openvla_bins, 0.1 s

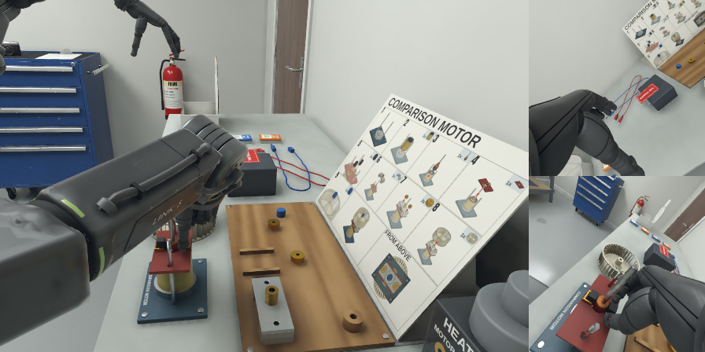R -123 95 566, -21 91 37, -12 -40 91, 9, tips 13 25 104, 13 55 105, 6 38 53, -8 36 48, -18 35 43. L -266 -300 908, -4 92 40, -99 3 -16, 81, tips 13 10 103, 18 -89 104, 3 -90 105, -11 -90 102, -24 -88 86. Base. Camera 1266, 4 -92 -40

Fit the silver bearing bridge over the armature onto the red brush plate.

128 128 128 128 128 128 36 128 128 128 128 128 128 128 128 128 128 128 128 129 127 128 128 128 128 128 128 128 255 128 128 128 128 128 128 128 128 128 128 128 128 128 128 128 128 128 128
